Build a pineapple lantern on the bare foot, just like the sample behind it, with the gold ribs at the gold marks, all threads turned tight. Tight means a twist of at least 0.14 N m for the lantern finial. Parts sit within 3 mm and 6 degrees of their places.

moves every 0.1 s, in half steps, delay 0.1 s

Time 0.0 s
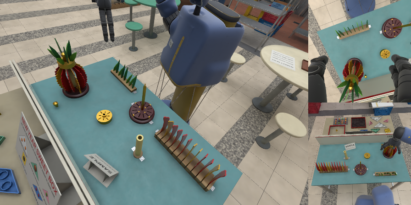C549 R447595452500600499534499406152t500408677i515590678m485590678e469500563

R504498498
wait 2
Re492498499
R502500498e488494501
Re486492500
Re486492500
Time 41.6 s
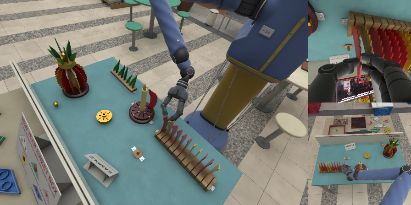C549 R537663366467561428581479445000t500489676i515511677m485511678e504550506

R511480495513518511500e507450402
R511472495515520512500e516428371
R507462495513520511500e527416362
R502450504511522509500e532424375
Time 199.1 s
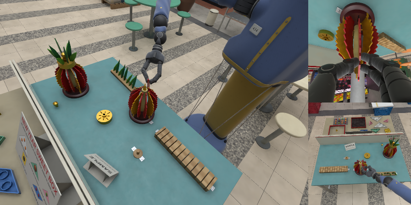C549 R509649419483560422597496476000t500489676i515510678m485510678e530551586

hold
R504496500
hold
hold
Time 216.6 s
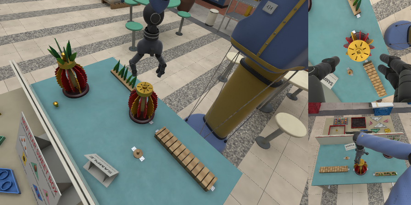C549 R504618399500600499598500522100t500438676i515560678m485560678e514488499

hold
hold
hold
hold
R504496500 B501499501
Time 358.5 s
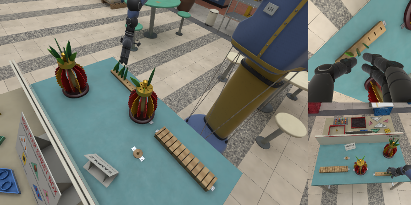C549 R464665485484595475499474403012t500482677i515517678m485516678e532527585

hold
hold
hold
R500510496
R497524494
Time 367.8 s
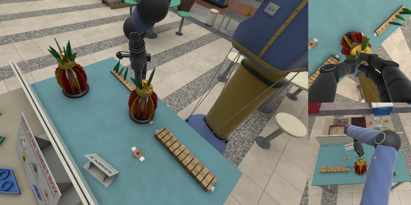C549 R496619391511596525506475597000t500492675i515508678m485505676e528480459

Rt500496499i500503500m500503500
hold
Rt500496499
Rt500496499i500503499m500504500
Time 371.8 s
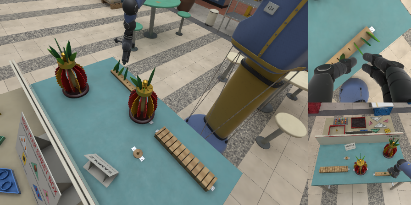C549 R465670492487599499505502600013t500482676i515517678m485517678e525527572

R500534500
R502510498
R504498498500500502500
R504496500
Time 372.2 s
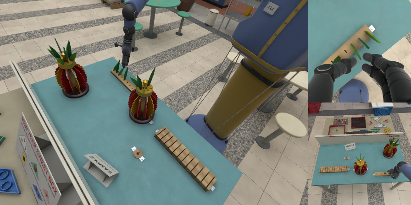C549 R464677492487599498505503600013t500482676i515517678m485517678e525532572

hold
hold
hold
hold
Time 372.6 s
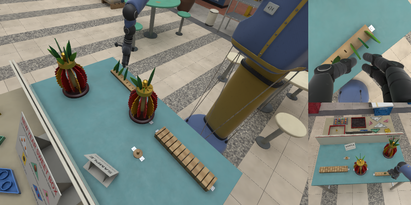C549 R464677492486599498505503600013t500482676i515517678m485517678e525532572

R502496496
hold
hold
hold
R502510496
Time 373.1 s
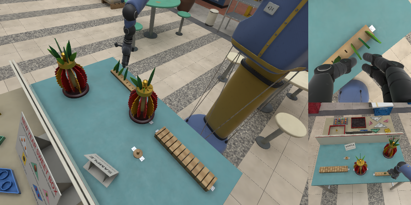C549 R464677492486599498505503600013t500482676i515517678m485517678e525532572

R503522494
R503524494
R500518496
R502516498
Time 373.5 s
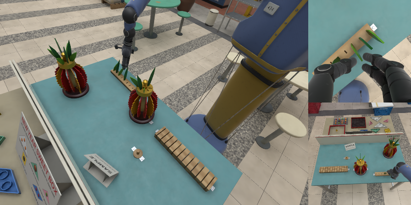C549 R464681491487599498505503600013t500482676i515517678m485517678e524534570

R502514498
R502508498
hold
hold
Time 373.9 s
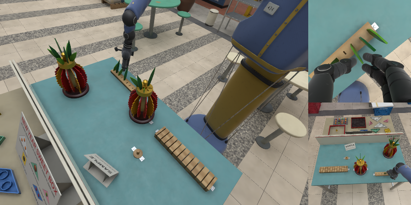C549 R464684491487599498505503600013t500482676i515517678m485517678e523536568

hold
Rt500505500i500496500m500495500
hold
Ri500495500m500495500
Rt500505500i500495500m500495500
Rt500505500i500495500m500495500
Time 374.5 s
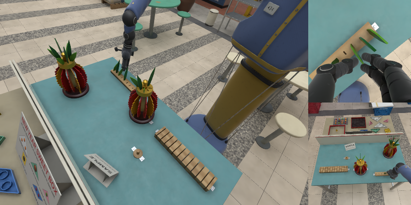C549 R463684491486599498505503600003t500487676i515513678m485512678e523536569

Ri500495500m500495500
R502488500t500501500i500499500m500499500
R502476500t500504498i500497498m500497498
R502458498t500507496i500494497m500495497e503480508
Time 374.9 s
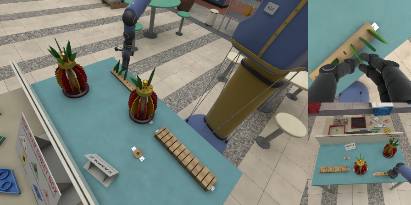C549 R463684491486599498505503600000t500490677i515510678m485508678e524536569

R504440496t500508496i500493497m500494497e501470506
R511416487500504500500
R519396474500510500500
R524384464502514500500
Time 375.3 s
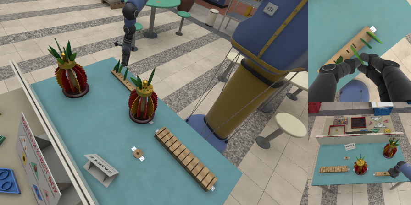C549 R465669489486599497507504600000t500492675i515509677m485505676e525527573

R527382461502514500500e499450494
R527380459502514500500
R527380461502514498500
R527382461502514498500
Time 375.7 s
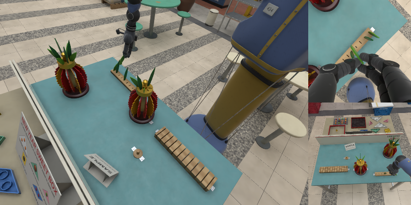C549 R469647483484599499516504599000t500492675i515509677m485505676e526519573

R527380459502514498500i500493497e496446481
R529380459502514498500e495444475
R527378459502516500500e496448477
R529382459502516500500e497450473
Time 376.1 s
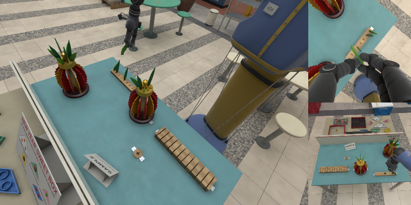C549 R475620473484599501527503596000t500492675i515509677m485505676e526505569

R529382455502516498500e496446467
R536390446502516498500e493446457
R544402432502518500500e488448442
R553422417502520500500e491424422
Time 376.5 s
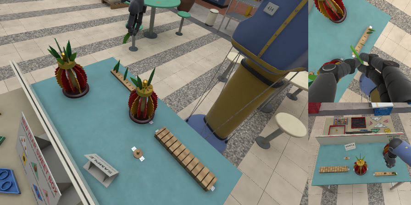C549 R481596464484599503538504592000t500492675i515509677m485505676e524493561

R563446402502520498500e499390397
R570470395502520498500e505384382
R572484393502520500500e501422383
R572494395500520500500e492464390
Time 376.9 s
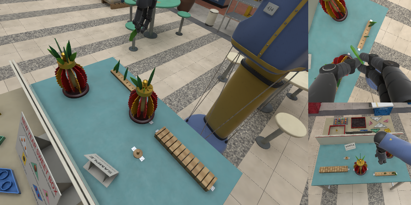C549 R494587443484599507552503585000t500492675i515509677m485505676e525471536

R570500397500520500500
R568498397500520500500
R568498397500520500500e492500390
R568500399500518500500e513470385
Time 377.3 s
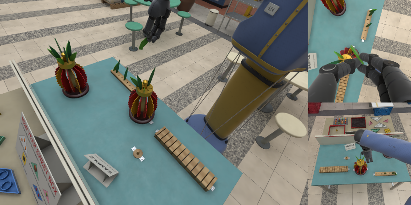C549 R506587424485598509563502578000t500492675i515509677m485505676e523469518

R567506401500518500500e517470383
R563522408500518500500e514488389
R551554425500514500500e511504401
R536582448498510500500e501528422
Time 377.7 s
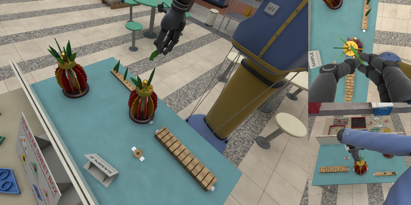C549 R521591401486598512574502567000t500492675i515509677m485505676e527464487

R519596474e483554452
R505600494e473568475
R496592504e474566485
R492578503e479560488
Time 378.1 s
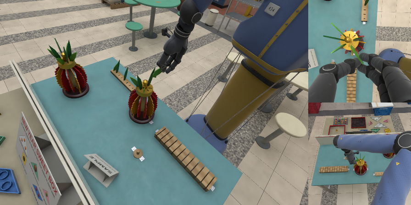C549 R524609396486598513576502565000t500492675i515509677m485505676e525472479

R492562499e481558494
R492546497e480556502
R496522500e485538506
hold
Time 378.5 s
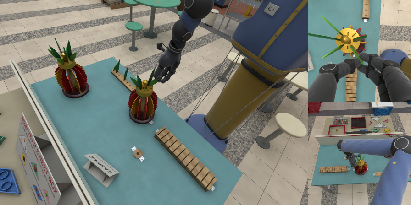C549 R521624396487598512576502565000t500492675i515509677m485505676e520485478

hold
hold
hold
hold
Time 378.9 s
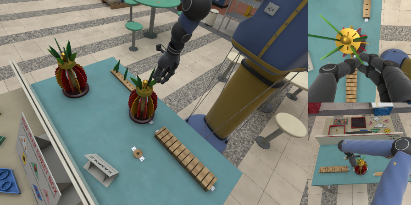C549 R521624396486598512576503565000t500492675i515509677m485505676e520485478

hold
hold
R504498500
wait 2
Rt500506498
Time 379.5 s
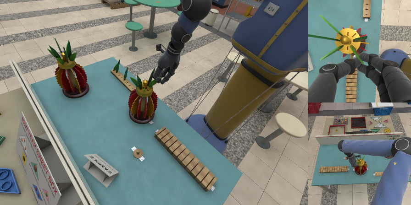C549 R521624396486598512576503565000t500492675i515509677m485505676e520485478

hold
hold
R504500498i500492497
R506502499
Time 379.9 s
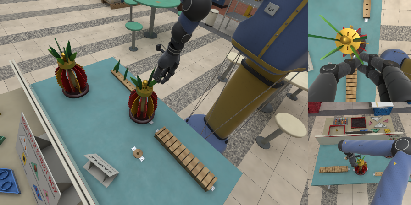C549 R521624396486598512576503565000t500492676i515509677m485505676e520485478

R508502501m500496499
R506502501
R504502498
R502502498t500507497
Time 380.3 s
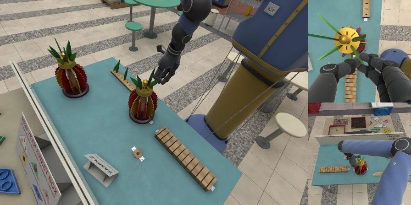C549 R522626396486598512576503565000t500492676i515508677m485505677e520486478

R502502498
R502502498
R504504498
R504504500
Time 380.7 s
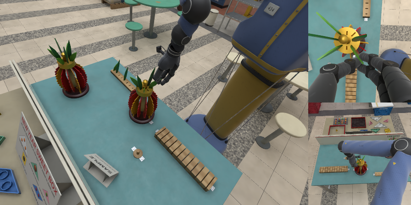C549 R522627396486598512576503565000t500492676i515508677m485505677e520486478

hold
hold
hold
R502502498500500498500
R500506498499502494500
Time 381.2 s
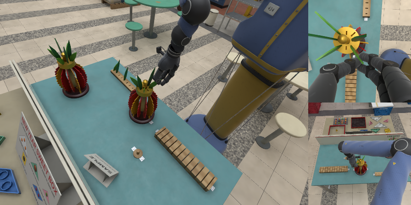C549 R522628396487598512576502565000t500492676i515508677m485505677e519487478

R498506500
R500504500
R502500500500500498500
R504498498
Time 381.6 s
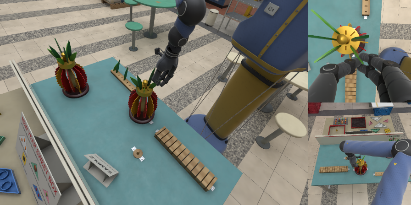C549 R521629396489599511576501565000t500492676i515508677m485505677e518489479

hold
hold
Rt500496499i500503500m500503500
hold
